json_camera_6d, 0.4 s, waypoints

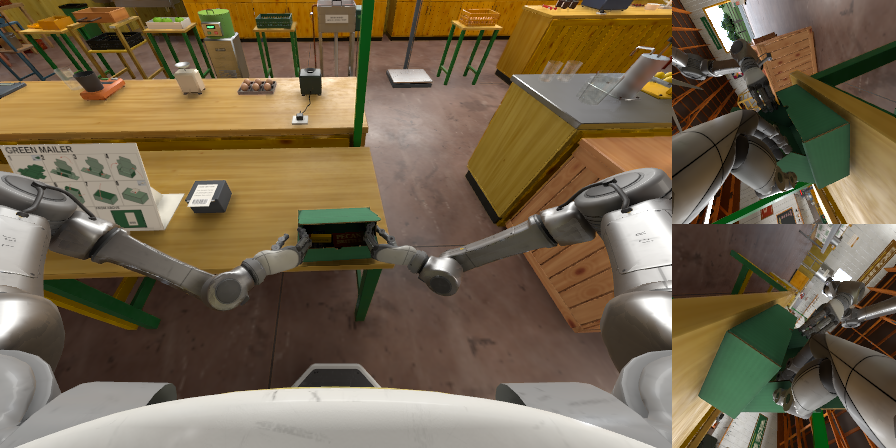R 117 17 693, -27 -73 62, -96 20 -17, 0, tips 17 42 133, 25 55 136, 6 56 135, -12 58 130. L -126 41 651, 1 -57 82, -100 -2 0, 29, tips 16 -32 134, 26 -77 137, 7 -77 138, -12 -73 132. Base. Head 0 52. Camera 1462, 0 -62 -78
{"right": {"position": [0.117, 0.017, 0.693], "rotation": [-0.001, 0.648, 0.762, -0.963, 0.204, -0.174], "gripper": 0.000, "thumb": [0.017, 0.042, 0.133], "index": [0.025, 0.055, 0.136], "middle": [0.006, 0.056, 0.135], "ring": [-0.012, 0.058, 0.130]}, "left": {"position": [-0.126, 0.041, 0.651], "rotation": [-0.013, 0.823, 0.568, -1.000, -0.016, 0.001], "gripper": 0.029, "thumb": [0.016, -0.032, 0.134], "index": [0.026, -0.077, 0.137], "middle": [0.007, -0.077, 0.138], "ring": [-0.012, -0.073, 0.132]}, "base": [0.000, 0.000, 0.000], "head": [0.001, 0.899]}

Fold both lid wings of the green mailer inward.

{"right": {"position": [0.122, 0.017, 0.695], "rotation": [0.006, 0.646, 0.763, -0.966, 0.202, -0.164], "gripper": 0.000, "thumb": [0.019, 0.062, 0.124], "index": [0.021, 0.037, 0.129], "middle": [0.006, 0.048, 0.131], "ring": [-0.012, 0.057, 0.129]}, "left": {"position": [-0.187, 0.041, 0.627], "rotation": [0.101, 0.851, 0.516, -0.994, 0.112, 0.010], "gripper": 0.040, "thumb": [0.013, -0.018, 0.134], "index": [0.024, -0.076, 0.133], "middle": [0.006, -0.077, 0.132], "ring": [-0.011, -0.083, 0.130]}, "base": [0.000, 0.000, 0.000], "head": [0.003, 0.899]}
